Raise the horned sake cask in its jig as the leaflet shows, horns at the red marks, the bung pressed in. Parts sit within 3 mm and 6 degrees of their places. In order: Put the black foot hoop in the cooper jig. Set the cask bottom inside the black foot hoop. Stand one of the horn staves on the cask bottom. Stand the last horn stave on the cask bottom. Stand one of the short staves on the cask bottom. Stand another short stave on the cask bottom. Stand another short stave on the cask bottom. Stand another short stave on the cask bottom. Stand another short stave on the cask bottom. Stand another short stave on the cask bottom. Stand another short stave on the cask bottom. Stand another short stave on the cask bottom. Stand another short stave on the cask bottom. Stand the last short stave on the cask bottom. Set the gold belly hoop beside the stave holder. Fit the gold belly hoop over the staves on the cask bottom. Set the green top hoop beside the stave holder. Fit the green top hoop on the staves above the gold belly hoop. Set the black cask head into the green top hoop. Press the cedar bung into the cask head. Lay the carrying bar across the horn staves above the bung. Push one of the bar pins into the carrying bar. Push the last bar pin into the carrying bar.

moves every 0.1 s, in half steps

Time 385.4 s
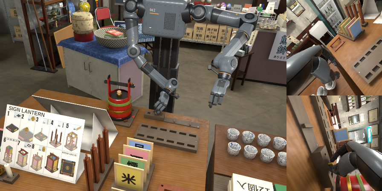C532 R528729568438575479499472404000t516535623i525560625m506544575r487540567e489655640 L595671506500600500546500589007t516470623i525437625m506456575r487460566e654589597

Rt501504498i499496498
Rt501503499i500497499m500500497r500500497
Rt501502500i500499500m500500497r500500497
Rm500500497
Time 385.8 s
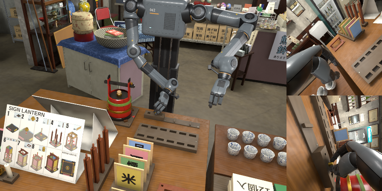C532 R528729568438575479499472404000t516535623i525559624m506544571r487541563e489655640 L595671506500600500546500589007t516470623i525437625m506456575r487460566e654589597

Ri500498499r500501498
Ri500497499
hold
hold
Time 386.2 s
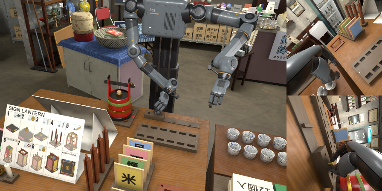C532 R528729568438575479499472404000t516535623i525559624m506544569r487541561e489655640 L595671506500600500546500589007t516470623i525437625m506456575r487460566e654589597

R500496500e495498491
R500488500e489496489
R500478500e484498492
R500468500e481498495
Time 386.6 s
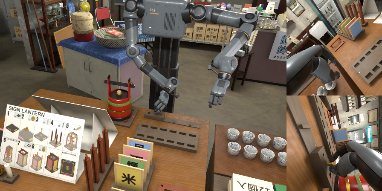C532 R528727568438575479499472404000t516535623i525559624m506544569r487541561e487654638 L595672506500600500546500589007t516470623i525437625m506456575r487460566e654589597

R499460496
R493452488500498500500
R485438474501488502500
R472422461504476505500
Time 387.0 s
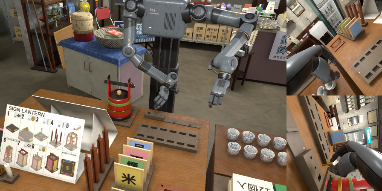C532 R527716565438575476503472404000t516535623i525559624m506544569r487541561e479653637 L596671506500600500546500589007t516470623i525437625m506456575r487460566e654589597

R460410455507464509500e398468468
R451402454511454514500t500504499i500497499e385452464
R443404461516446518500t500505499i499496499m500500499r500500499e378436471
R440408469522442518500i500495499m500500498e377420480
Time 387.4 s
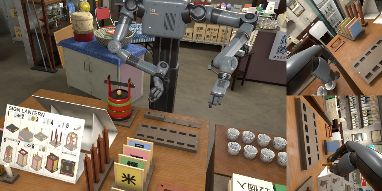C532 R517696555442572463537483409000t516535623i525559624m506544569r487541561e455643630 L595672506500600500546500589007t516470623i525437625m506456575r487460566e654589597

R440414479525440519500t501506498i499494498m500500497r500500498e380404487
R439422487526440517500t502506498r500501498e389392496
R435430492531440516500m500500498r500501498e400378503
R433434496532440515500t502507498i500494498m500501498r500501498e412366508
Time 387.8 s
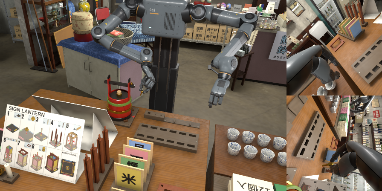C532 R503678551451573453574507433000t516536623i525558624m506544566r487542558e431620629 L595671506500600500546500589007t516470623i525437625m506456575r487460566e654589597

R432438501533442510500m500501498e426348513
R430444505535444506500e444344519
R438454508530452502500e468362518
R449464510524462499500e486386514 Le501500502
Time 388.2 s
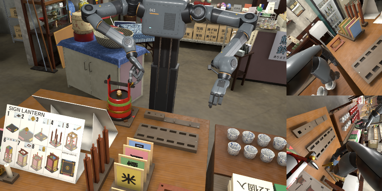C532 R490666552467581453594522472000t515536623i525558624m506545564r486543557e418589633 L595671506500600500546500589007t516470623i525437625m506456575r487460566e654589597

R452470507523468497500
R452472507523470497500
R451474508521472494500e501446514
R452478510519472492500e495482519
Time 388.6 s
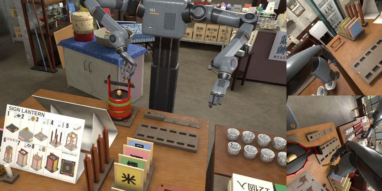C532 R480660554480588458598521498000t515536623i525558624m506545564r486543557e418571636 L596672506500600500546500589007t516470623i525437625m506456575r487460566e654589597

R452480513518472491500e492506519
R441476519520466484500e489522521
R420472528523454474500e489528521
R410474535520448464500
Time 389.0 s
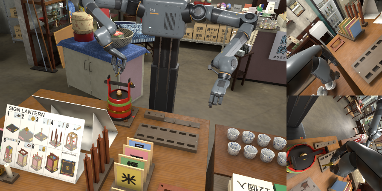C532 R467654559501594467596509527000t515536623i525558624m506545564r486543557e416574642 L595671506500600500546500589007t516470623i525437625m506456575r487460566e654589597

R410482541511448456500
R415496544503450452500
R423512548494450451500
R439532548491450456500
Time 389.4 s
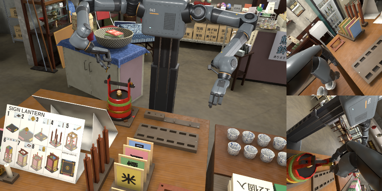C532 R451652568543587475577480561000t515536623i525558624m506545564r486543557e414582643 L595671506500600500546500589007t516470623i525437625m506456575r487460566e654589597

R456552545489448463500
R480560536492458473500
R505556522499476488500
R515544509502490499500
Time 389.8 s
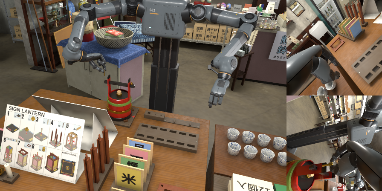C532 R447662576565575485551472582000t515536623i525558624m506545564r486543557e417593638 L595671506500600500546500589007t516470623i525437625m506456575r487460566e654589597

R515528503501496502500t502506499
R508514501t502504499i500497499m500500501
R503506500t502503500m500500502r500499502
Rm500499503r500499503
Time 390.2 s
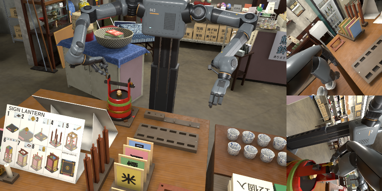C532 R449666576565575487549472582000t516535623i525559624m506545565r486542557e417595637 L595671506500600500546500589007t516470623i525437625m506456575r487460566e654589597

Rm500499503
Ri500497500
hold
R503500500
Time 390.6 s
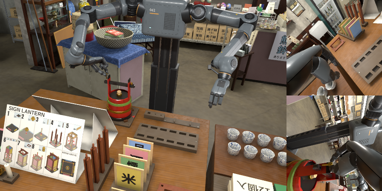C532 R449666576564575487550472582000t516535624i525559625m506544568r487542560e417595637 L595671506500600500546500589007t516470623i525437625m506456575r487460566e654589597

R504502499498500501500
R506504498
R505506496496500501500
R505506496496500501500
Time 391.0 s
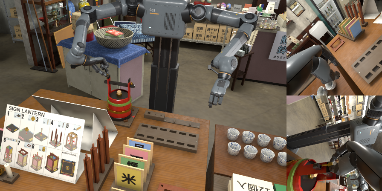C532 R450667576564575485550474583000t516535624i525559625m506544568r487542560e417595637 L595671506500600500546500589007t516470623i525437625m506456575r487460566e654589597

R506504498497500502500
R504502499
hold
R500500500
hold
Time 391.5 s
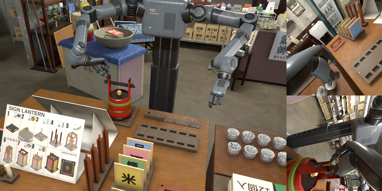C532 R451668575563576484550476583000t516535624i525559625m506544568r487542560e417595637 L595671506500600500546500589007t516470623i525437625m506456575r487460566e654589597

hold
hold
hold
R502500499
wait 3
R502500499
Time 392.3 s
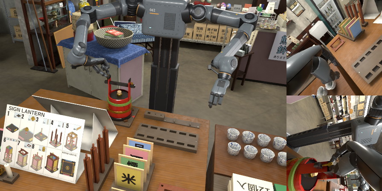C532 R451668575563576484550476583000t516535624i525559625m506544568r487542560e417595637 L595671506500600500546500589007t516470623i525437625m506456575r487460566e654589597

R503502498503500500500
R503504498504500499500
R502504499
R500504500
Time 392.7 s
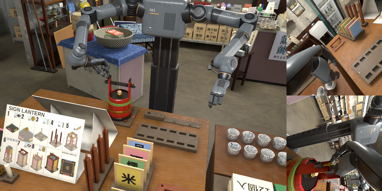C532 R451668575564576486550474583000t516535624i525559625m506544568r487542560e418596636 L595672506500600500546500589007t516470623i525437625m506456575r487460566e654589597

R500504500501500502500
R500504500
R500502500
hold
hold
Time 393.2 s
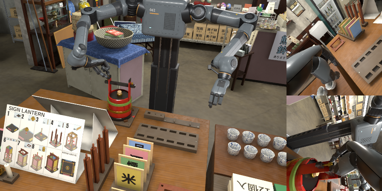C532 R451669575563576487550473583000t516535624i525559625m506544568r487542560e418597635 L595671506500600500546500589007t516470623i525437625m506456575r487460566e654589597

R501502502
R501504502
R500508500
R500510500
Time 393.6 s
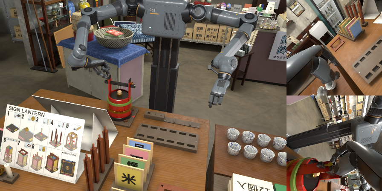C532 R451670575563576487550473583000t516535624i525559625m506544568r487542560e419597635 L595671506500600500546500589007t516470623i525437625m506456575r487460566e654589597

R500512500
R500514500
R500514500
R500512500
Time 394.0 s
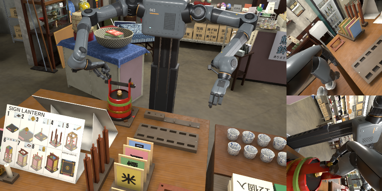C532 R451673575563576487550473582000t516535624i525559625m506544568r487542560e419599634 L595671506500600500546500589007t516470623i525437625m506456575r487460566e654589597

R500508500
R500506500t500503499m500500501r500499501
hold
hold
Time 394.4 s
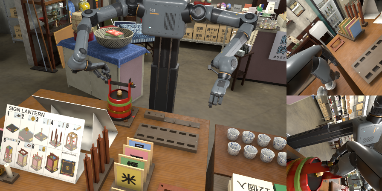C532 R451674575563576487550473583000t516535624i525559625m506544568r487541561e420600634 L595671506500600500546500589007t516470623i525437625m506456575r487460566e654589597

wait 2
R498500501
hold
R498500501
R498500501
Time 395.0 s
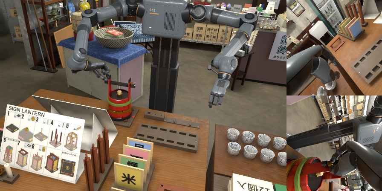C532 R451674575563576487550474583000t516535624i525559625m506544569r487541561e419600634 L595671506500600500546500589007t516470623i525437625m506456575r487460566e654589597

hold
R498500501
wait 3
Rt501502499i500499499
Rt501500500i500499500
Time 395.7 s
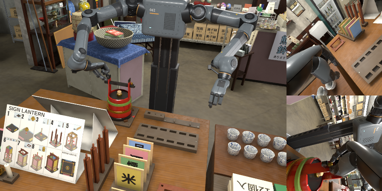C532 R451674575563577486550474583000t516535623i525559625m506544569r487541561e419600634 L595671506500600500546500589007t516470623i525437625m506456575r487460566e654589597

Rt500499500i500501500
Rt500498500i500502500
Rt500497500i500503500
Rt500497500i500503500
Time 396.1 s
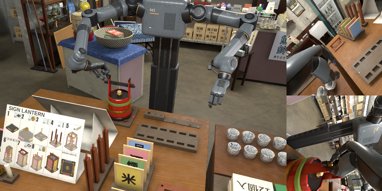C532 R451674575563577486550474583004t516532624i525561625m506544569r487541561e419600634 L595671506500600500546500589007t516470623i525437625m506456575r487460566e654589597

Rt500496500i500504500
hold
hold
hold
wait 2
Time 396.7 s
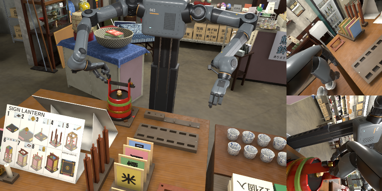C532 R451674575563576486550474583009t515529624i525564625m506544569r487541561e419600634 L595671506500600500546500589007t516470623i525437625m506456575r487460566e654589597

R493492501
R485480504
R470466511i500499500m500500503r500500502
R458458521t501501500m500500504r500500504
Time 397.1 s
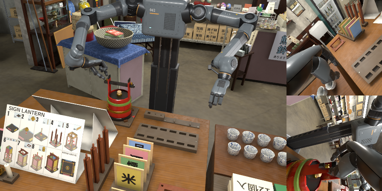C532 R446669576563577486550474582008t515529624i525564625m506544570r487541562e418598636 L595672506500600500546500589007t516470623i525437625m506456575r487460566e654589597

R447454537m500500505r500500504
R443456553r500500503
R443460560m500500502r500500502e481462550
R446464558e486464547
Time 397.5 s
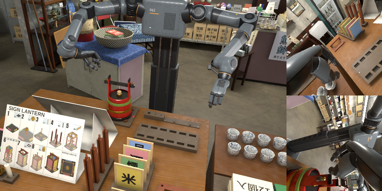C532 R434660588563577486550474582007t516530624i525564625m506544574r487541566e414590646 L595671506500600500546500589007t516470623i525437625m506456575r487460566e654589597

R459472545m500500501e490474533
R475484527
R489492511
hold
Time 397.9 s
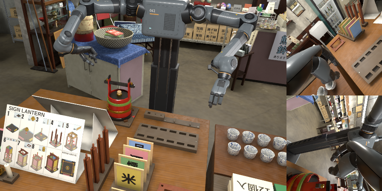C532 R429657593563576486550474583007t516530624i525564625m506544575r487541566e413587651 L595671506500600500546500589007t516470623i525437625m506456575r487460566e654589597

hold
hold
R508506491t500499500
R521510478
